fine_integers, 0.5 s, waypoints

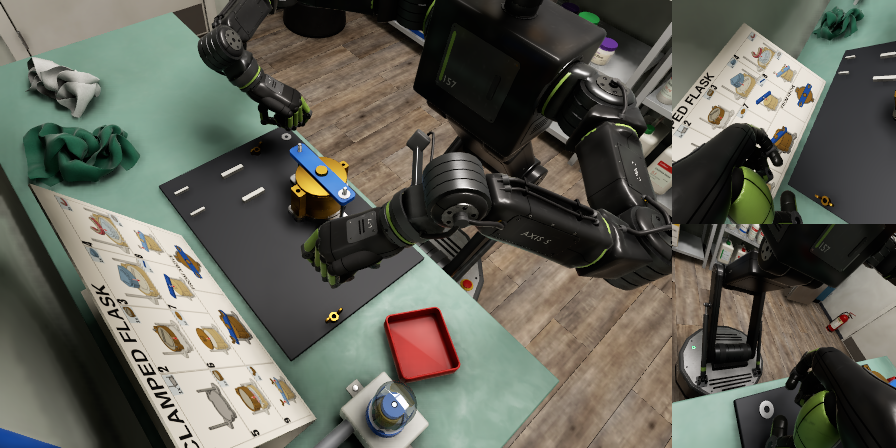R 396 -237 943, -3 3 -100, -72 70 4, 19, tips 16 23 106, 17 70 108, 7 44 74, -10 40 66, -22 39 60. L 582 160 1073, 0 -1 -100, -79 61 -1, 18, tips 16 -24 106, 17 -69 107, 7 -44 74, -10 -40 66, -21 -39 59. Base. Camera 815 365 1618, -41 -40 -82, -76 64 7
39557,-23668,94275,12142,-28785,-648,1879,1649,2323,10602,1695,7024,10751,658,4381,7443,-973,4019,6616,-2160,3903,5998,58248,16015,107291,-13815,28214,-157,1763,1648,-2383,10623,1718,-6929,10748,651,-4362,7426,-973,-4017,6576,-2116,-3911,5926,0,0,0

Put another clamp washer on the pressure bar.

39572,-23676,94333,12146,-28791,-646,1876,1652,2317,10603,1629,7008,10765,659,4383,7454,-977,4019,6620,-2142,3905,6010,59214,17028,107661,-14841,27657,-126,1825,1692,-2346,10652,1720,-6935,10744,652,-4379,7370,-982,-4079,6493,-2113,-3880,5844,8,-22,-1
